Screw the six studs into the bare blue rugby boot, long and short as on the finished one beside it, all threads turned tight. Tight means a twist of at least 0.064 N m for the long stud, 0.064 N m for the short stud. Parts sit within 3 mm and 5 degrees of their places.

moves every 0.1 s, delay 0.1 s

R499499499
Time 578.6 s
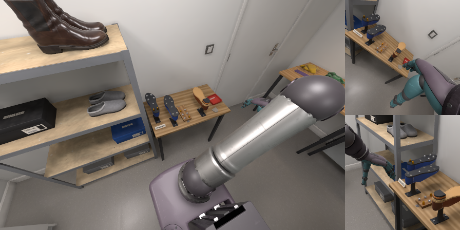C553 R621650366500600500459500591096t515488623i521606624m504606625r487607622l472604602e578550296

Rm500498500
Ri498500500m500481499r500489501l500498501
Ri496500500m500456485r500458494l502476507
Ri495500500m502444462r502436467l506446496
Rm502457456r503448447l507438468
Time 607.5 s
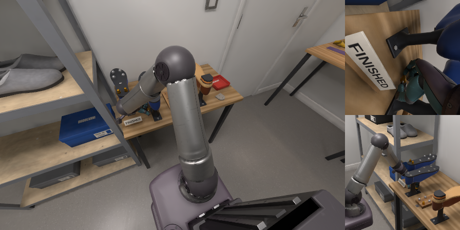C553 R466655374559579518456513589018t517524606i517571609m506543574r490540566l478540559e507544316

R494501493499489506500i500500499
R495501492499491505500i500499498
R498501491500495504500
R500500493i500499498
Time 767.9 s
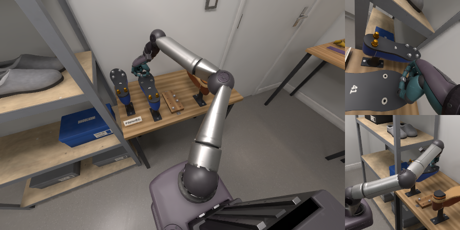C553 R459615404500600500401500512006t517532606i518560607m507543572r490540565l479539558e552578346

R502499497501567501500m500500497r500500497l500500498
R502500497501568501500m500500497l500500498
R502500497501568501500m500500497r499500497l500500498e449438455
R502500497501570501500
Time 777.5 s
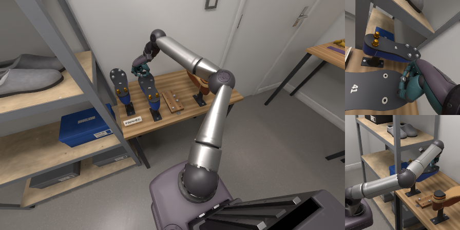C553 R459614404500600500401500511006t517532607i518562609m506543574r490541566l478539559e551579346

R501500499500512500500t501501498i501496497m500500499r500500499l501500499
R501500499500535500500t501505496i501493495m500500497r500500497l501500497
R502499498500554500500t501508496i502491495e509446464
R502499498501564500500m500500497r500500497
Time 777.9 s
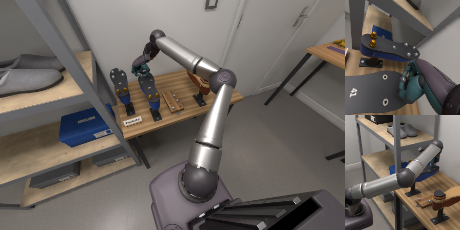C553 R459615404501600500403501523005t518532606i518560608m506543573r490541565l479539558e552575344

R502500497501567501500t500508497i502489495m500500497r500500497l501500498
R502500497501568501500m500500497l501501498e454433451
R502500497501569501500m500500497r500500497l501501498
R502499497501572501500m500500497r499500497l500500498e436465470
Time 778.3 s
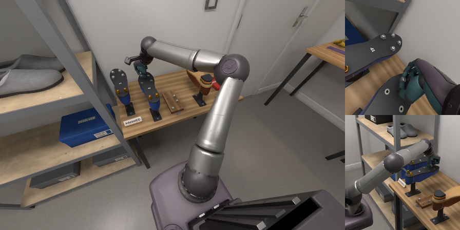C553 R459615404501600499441502581005t517533606i518561608m506544569r491540561l479539555e546554329

R502499497502574501500
R502499496502576500500m500500497r500501497l500500498e434500500
R501499496502571499500t500505498i501492497m500500498r500501499e439511510
R501499496502551499500t500502499i501498499m500500501r500500501l501500500e456513512
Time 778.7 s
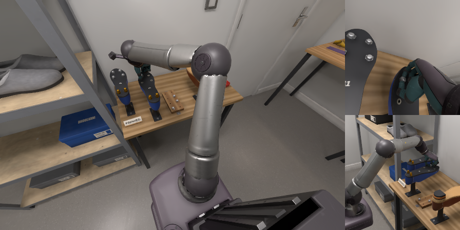C553 R460615404500600498507502600005t518533606i518561608m506544566r490540559l479539553e526545323

R501499497502524499500t500499500i500501500l500500501
R501499498501487499500t500496500i500504500
R502499500500457500500t499494502i499505500l500500501
R502499500500437500500t499496501e553489488
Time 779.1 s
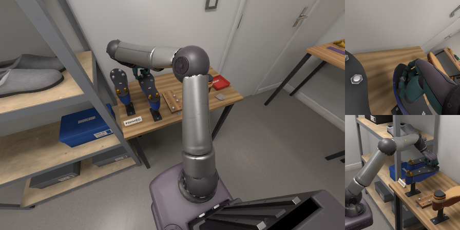C553 R460615404500600500551500586007t518531606i518562608m506544566r490540559l479540553e518547324

R501499500500429500500t499498500
R500500500501428500500t500500499i500501500e566514511
R499499500501429501500i500501500
R500499501501430501500
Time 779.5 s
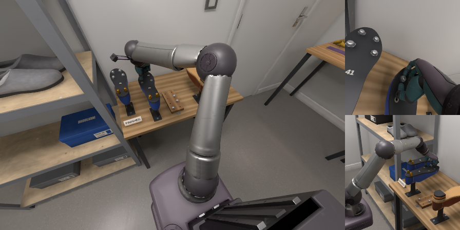C553 R460615404501600498482502598012t517527607i517566608m506544566r490540559l479540554e534546323

R500498502501431502500e554566547
R500497502501430502500
R501498502500428502500t500502500i500499501m500500506r500500504l500500504
R501498501500440502500t500505500i500496500m500500508r500500507l500499506
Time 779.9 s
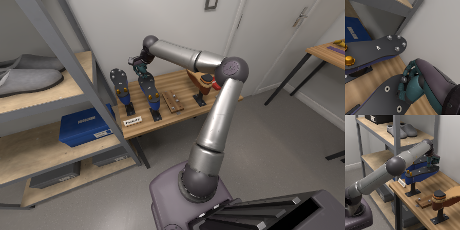C553 R459615404502600500419502558013t517527606i517566607m506544566r490540560l479540554e552563336

R501500500500460502500i500495500r500500506
R500500499500479502500i500495500
R501499499500491501500t500498500i501495500
R500500499i500499500
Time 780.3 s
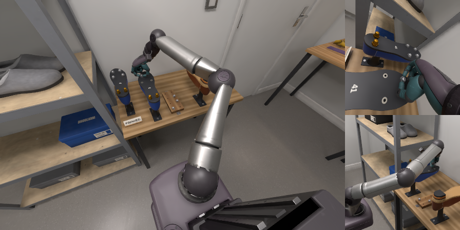C553 R459615404500600500401500511007t517531606i518563608m506543574r490540566l478539560e551578346

Rt501501499i501497498m500500499r500500499l501501499
Rt501506497i501494496m500500497r500500497l501500497
Rt501509496i502492495l501500497
R501499499500501500500t500507497m500500497r500500497l501500497
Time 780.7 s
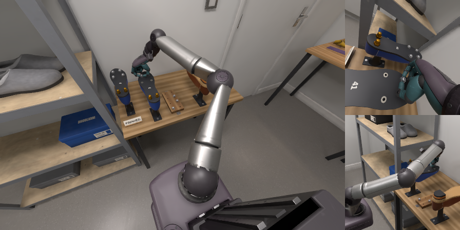C553 R459615404500600500400500506006t518532606i518561607m506544573r490540565l479539559e550578346

R501499499500517500500t501508497i502490496m500500497r500500497l501500497e509490492
R502499499500539500500t500508497m500500497
R502499498500557500500m500500497r500500497l500500498
R502500498500565500500m500500497r500500497l500500498e493430452
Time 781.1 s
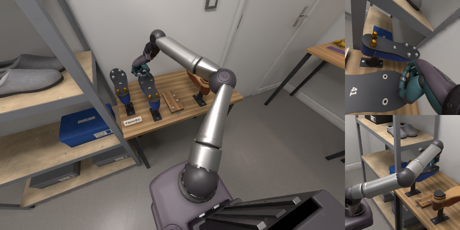C553 R459615404500600500402500522005t518532606i519560608m507544569r490540561l480539555e552575344

R502501497501568500500
R502501497501569501500m500500497r500501497l500501498e453434451
R502501497501570501500
R502500497502572501500e436466470
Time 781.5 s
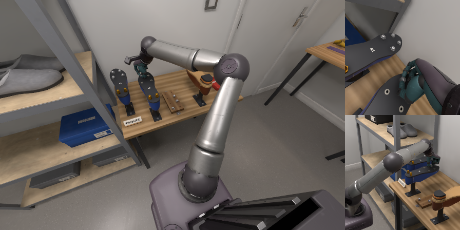C553 R459615404501600499442502581004t517533606i519561608m507544566r491540558l479539553e546553329

R502500497502574500500t502507497m500501498r499501499l500501499
R502499497502575500500
R501499496502567500500t500504498i500494497e442510510
R501499497502546499500t499501500i500499500m500499501r501500500l500499500
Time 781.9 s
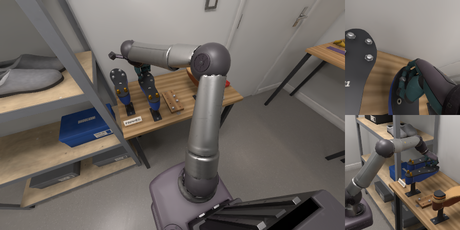C553 R460615404500600498518502598005t518533606i519561608m507544563r490541557l478541551e526545322

R501499497501516499500t499498500i500502500l500499501
R501499499501480499500t499496500i500504500
R502500500500452500500t499494501i500505499e539489489
R501500500500435500500t500497500i500503500
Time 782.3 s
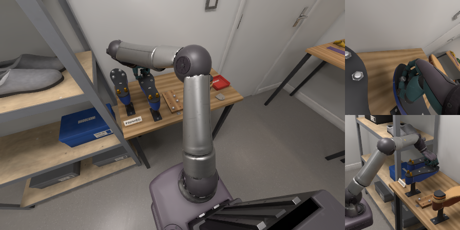C553 R460615404500600500545500589007t518531606i519563608m507544564r491541557l478540552e519546323

R501500500500429500500i500502500e563504502
R499499500501428500500
R499499501501429501500i500501501e567539531
R499498501501430502500
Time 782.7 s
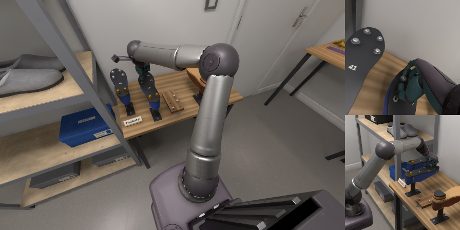C553 R460615404501600498474502597012t518528606i519565607m507543564r491541557l478540552e536546323

R500498502501431502500
R501498502500429502500e528578553
R501498501500430502500t500504500i499497501m500500510r499499509l501499507
R501499501500446502500t500505500i499495500
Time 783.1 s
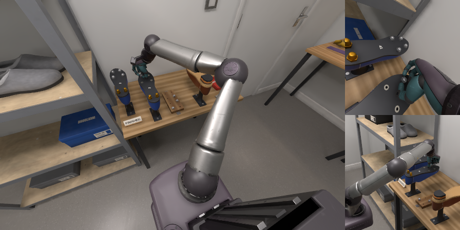C553 R459615404502600500414502551012t518528606i519566608m507543564r491541557l478540552e552564337

R501500499500467502500i499495500
Rt500500501i500495500
R500500498500494500500t500497500i500499499
Rt500501499i501496498m500500499
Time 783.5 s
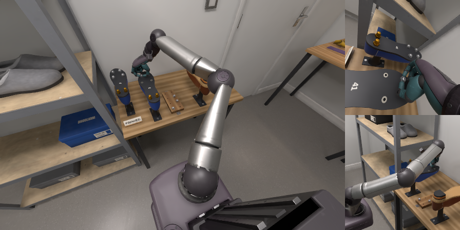C553 R459615404500600500400500507006t518532606i518562608m507543574r490540565l479539559e550578346

R500500499500502500500t500505497i501493496m500500497r500500497l500500498
R501499500500521500500t501508496i502491495l501500497e511486489
R502499499500543500500m500500497r500500497
R503499499500559500500t501509497i502490496m500500497r500500497l501501497
